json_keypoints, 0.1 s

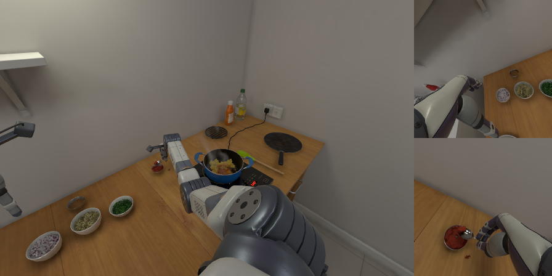R 642 -631 874, 8 -2 -100, 83 -55 8, 2, tips 15 39 125, 24 55 125, 6 55 126, -11 43 57, -22 41 52. L 619 -84 1166, 0 0 -100, -100 0 0, 96, tips 15 12 123, 21 -106 124, 4 -106 125, -13 -107 122, -28 -104 102. Base. Head -63 33. Camera 91 -79 1499, 38 -75 -55, -89 -46 0
{"right": {"points": [632.4, -628.5, 993.9, 633.3, -625.1, 873.5, 651.3, -637.1, 875.2], "thumb": [14.8, 38.7, 124.6], "index": [23.8, 55.4, 125.2], "middle": [6.1, 55.2, 125.5], "ring": [-10.5, 42.8, 56.9], "little": [-21.9, 41.2, 51.9]}, "left": {"points": [619.5, -83.5, 1286.4, 561.4, -83.6, 1166.5, 677.4, -83.5, 1166.3], "thumb": [15.1, 12.0, 123.1], "index": [21.1, -105.7, 124.2], "middle": [4.0, -106.2, 125.3], "ring": [-12.5, -106.9, 121.6], "little": [-28.1, -104.4, 102.2]}, "base": [0.0, 0.0, 0.000], "head": [-1.098, 0.577]}

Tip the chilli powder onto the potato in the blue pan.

{"right": {"points": [611.8, -635.5, 1028.8, 614.4, -632.1, 908.5, 630.9, -643.1, 910.2], "thumb": [14.8, 48.3, 121.6], "index": [23.1, 51.7, 123.7], "middle": [5.5, 49.6, 122.7], "ring": [-10.7, 43.0, 56.8], "little": [-21.4, 40.8, 52.2]}, "left": {"points": [618.9, -83.3, 1286.7, 560.8, -83.4, 1166.8, 676.8, -83.3, 1166.7]}, "base": [0.1, 0.0, 0.000]}
